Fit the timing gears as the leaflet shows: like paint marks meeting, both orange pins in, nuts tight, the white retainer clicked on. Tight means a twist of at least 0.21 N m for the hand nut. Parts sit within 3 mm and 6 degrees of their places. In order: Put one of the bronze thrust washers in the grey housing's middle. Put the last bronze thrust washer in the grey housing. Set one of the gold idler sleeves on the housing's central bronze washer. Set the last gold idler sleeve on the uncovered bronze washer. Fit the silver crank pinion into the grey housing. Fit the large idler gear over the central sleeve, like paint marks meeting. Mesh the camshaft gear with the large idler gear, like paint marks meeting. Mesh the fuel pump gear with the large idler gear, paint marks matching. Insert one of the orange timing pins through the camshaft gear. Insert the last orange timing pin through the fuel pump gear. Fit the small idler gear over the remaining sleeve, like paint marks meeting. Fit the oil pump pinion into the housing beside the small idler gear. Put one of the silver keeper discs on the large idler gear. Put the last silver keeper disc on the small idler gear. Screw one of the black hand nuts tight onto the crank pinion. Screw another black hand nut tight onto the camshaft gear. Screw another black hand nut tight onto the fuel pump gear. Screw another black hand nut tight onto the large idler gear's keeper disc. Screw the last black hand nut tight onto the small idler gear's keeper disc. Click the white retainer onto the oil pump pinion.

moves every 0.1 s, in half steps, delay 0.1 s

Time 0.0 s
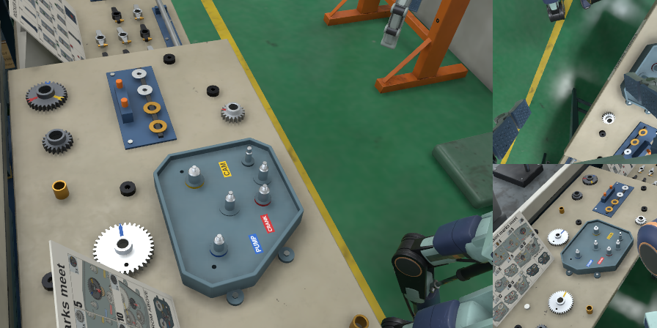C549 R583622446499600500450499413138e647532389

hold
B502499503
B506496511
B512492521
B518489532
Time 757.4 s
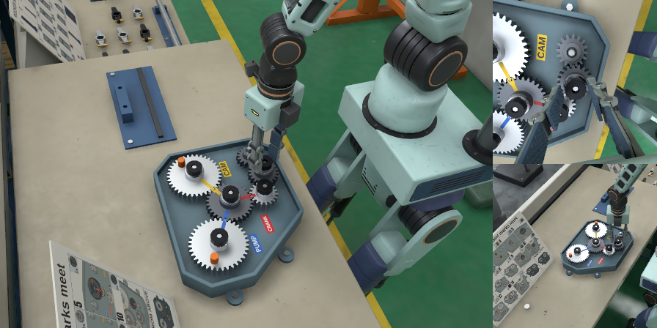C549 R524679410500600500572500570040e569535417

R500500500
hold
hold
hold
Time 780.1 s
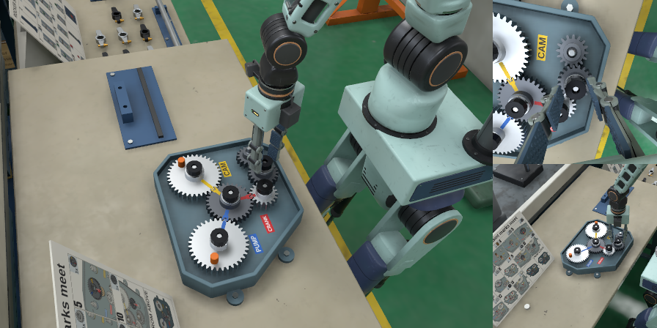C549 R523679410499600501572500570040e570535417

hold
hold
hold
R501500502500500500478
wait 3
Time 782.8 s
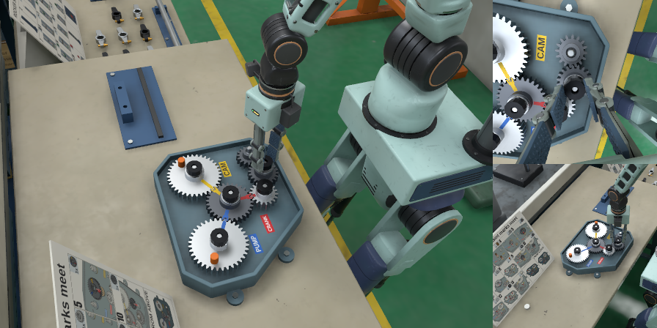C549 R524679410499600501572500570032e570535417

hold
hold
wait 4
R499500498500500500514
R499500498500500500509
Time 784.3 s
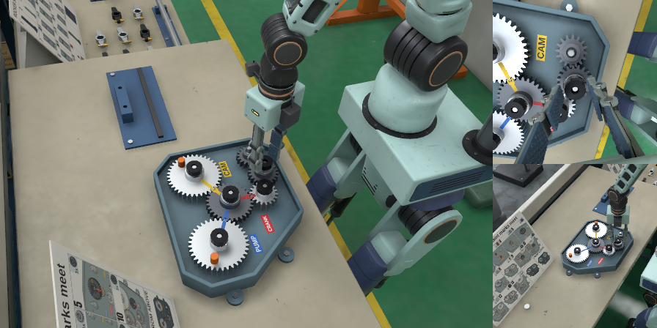C549 R524679410499600500572500570040e570535417

hold
hold
hold
hold
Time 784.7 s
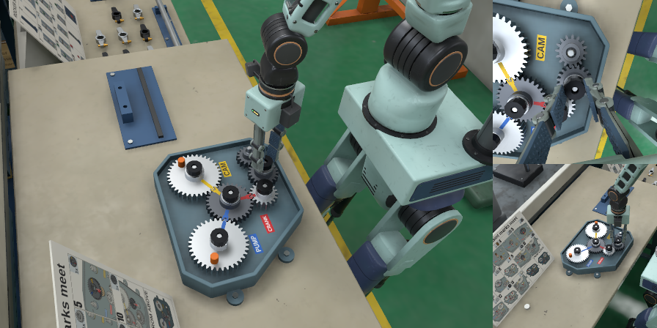C549 R524679410499600501572500570032e570535417

hold
hold
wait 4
R500500500500500500515
R500500500500500500509
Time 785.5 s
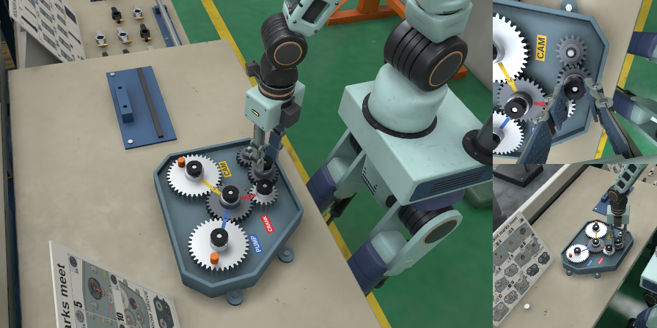C549 R524679410499600501572500570031e570535417

hold
hold
hold
hold
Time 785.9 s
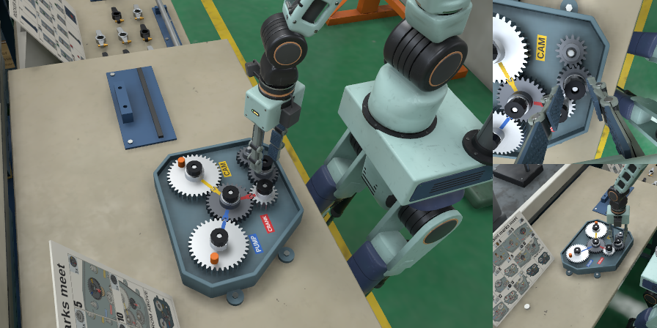C549 R524679410499600501572500570040e570535417

hold
hold
R500500500500500500478
hold
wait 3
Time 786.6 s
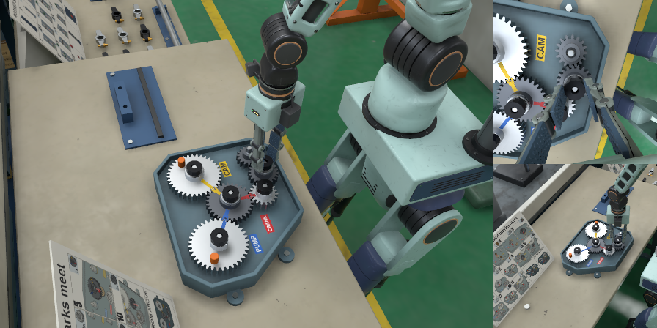C549 R524679410499600501572500570032e570535417

hold
hold
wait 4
R500500500500500500515
R500500500500500500509
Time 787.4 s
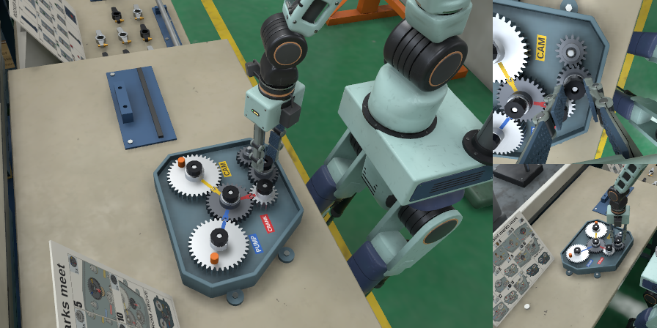C549 R524679410499600501572500570031e570535417

hold
hold
hold
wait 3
R500500500500500500478
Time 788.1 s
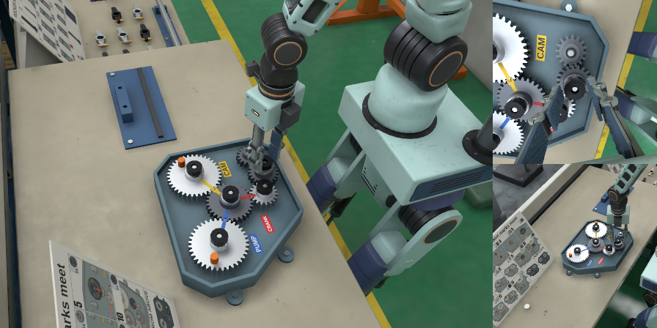C549 R524679410499600501572500570040e570535417

hold
hold
hold
hold
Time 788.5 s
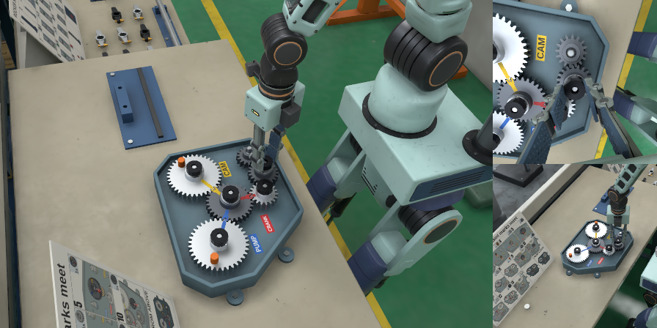C549 R524679410499600501572500570032e570535417

hold
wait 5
R500500500500500500514
R500500500500500500509
hold
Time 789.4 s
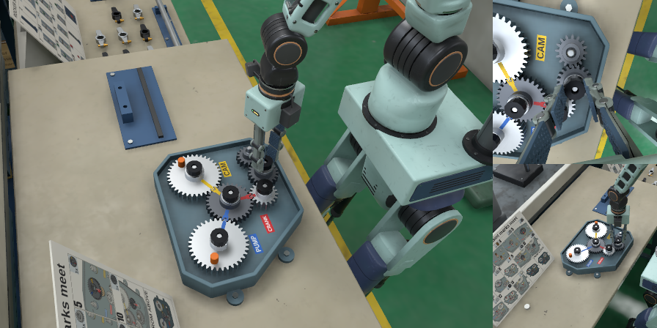C549 R524679410499600501572500569032e570535417

hold
hold
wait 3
R500500500500500500478
hold
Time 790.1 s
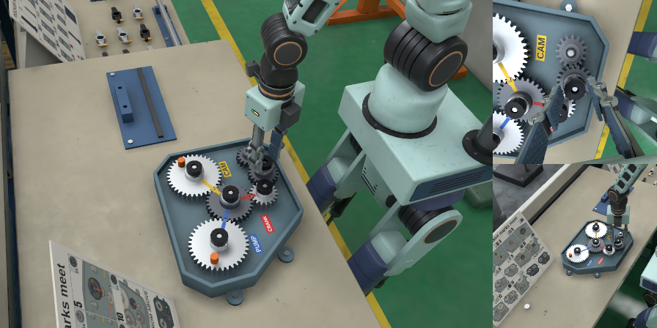C549 R524679410499600501572500569040e570535417

hold
hold
hold
hold
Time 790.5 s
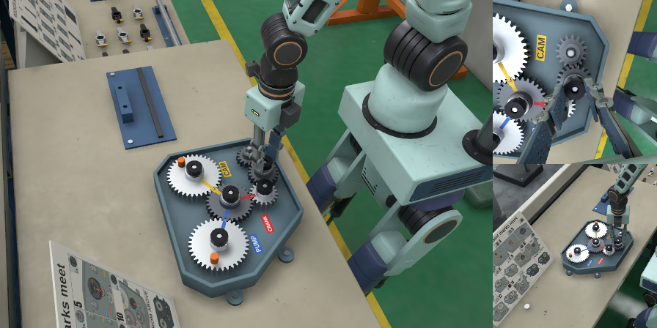C549 R524679410499600501572500569031e570535417

hold
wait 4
R500500500500500500514
R500500500500500500509
hold
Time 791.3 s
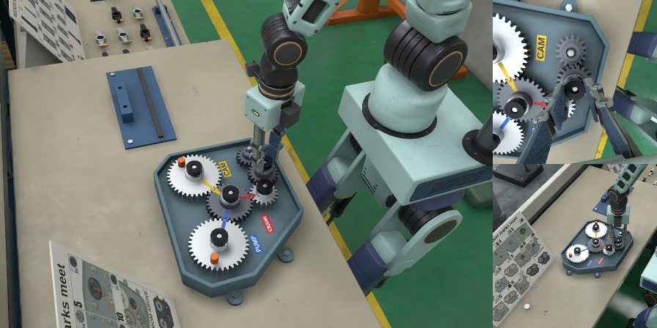C549 R524679410499600501572500569035e570535417

hold
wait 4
R500500500500500500478
hold
hold
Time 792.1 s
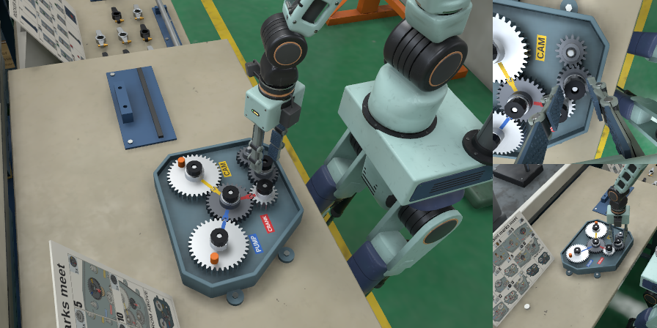C549 R524679410499600501572500569038e570535417

hold
hold
hold
hold
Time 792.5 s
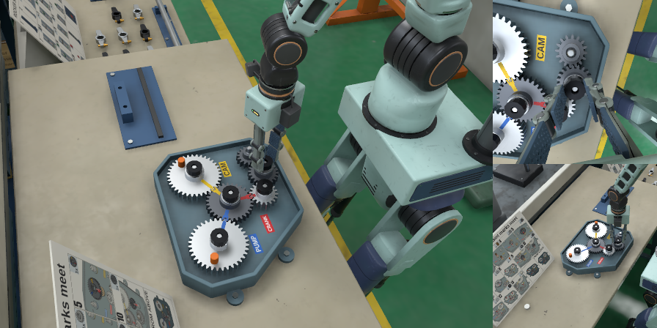C549 R524679410499600501572500569031e570535417

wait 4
R500500500500500500514
R500500500500500500509
hold
hold
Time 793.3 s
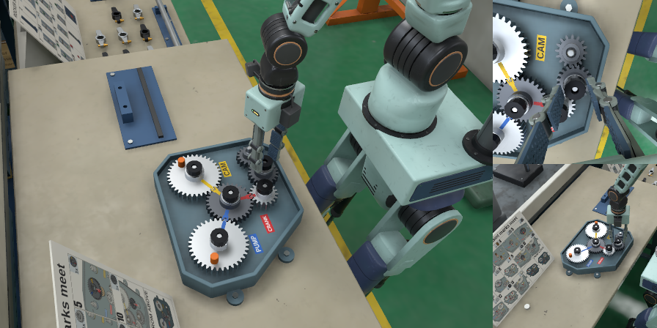C549 R524679410499600501572500569040e570535417

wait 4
R500498500500500500478
hold
R499500498
hold
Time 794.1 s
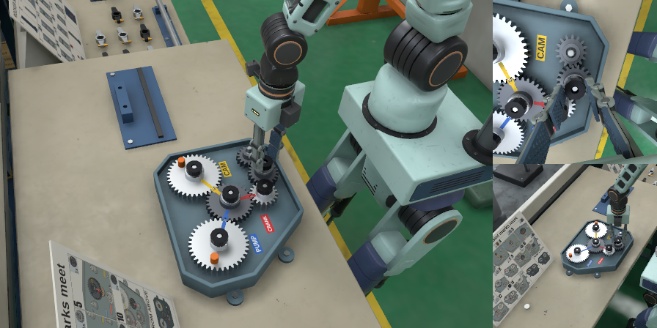C549 R524679410499600501572500569032e570534417

hold
hold
hold
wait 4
R500502500498500501515
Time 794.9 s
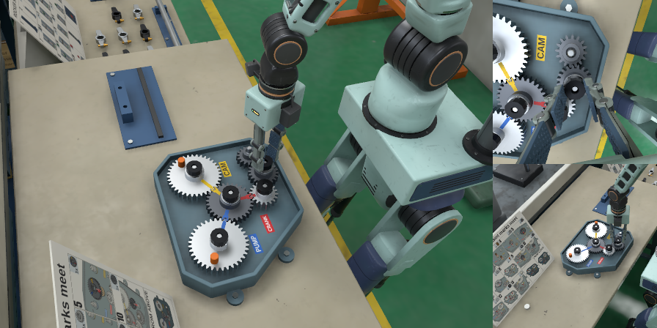C549 R524679410499600501572500569031e570535417

R500502500498500501509
hold
R500500500
hold
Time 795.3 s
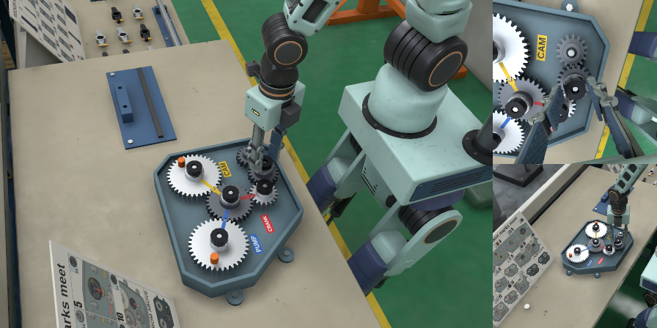C549 R524679410499600500572501569040e570535417

hold
hold
hold
R500500500500500500478
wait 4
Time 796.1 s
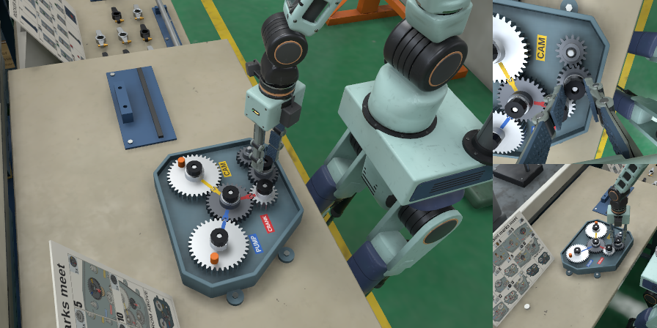C549 R524679410499600500572501569032e570534417

hold
hold
hold
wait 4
R499500498500500500515
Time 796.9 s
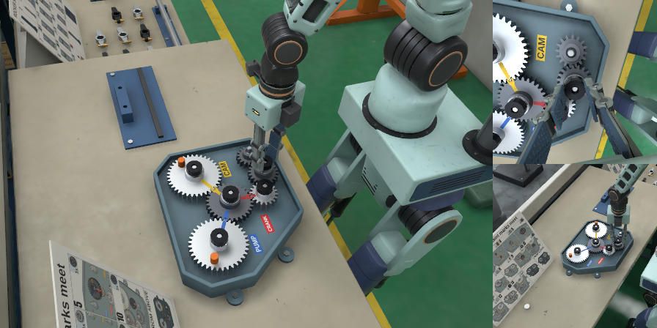C549 R524679410499600500572501569031e570534417

R499500498500500500509
hold
hold
hold
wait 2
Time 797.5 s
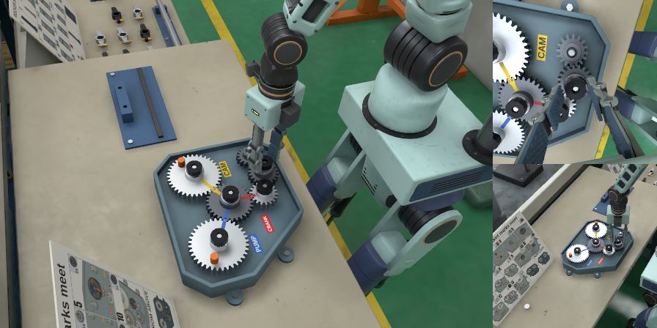C549 R523679410499600500572501569040e570535417

hold
R500500500500500500478
hold
hold
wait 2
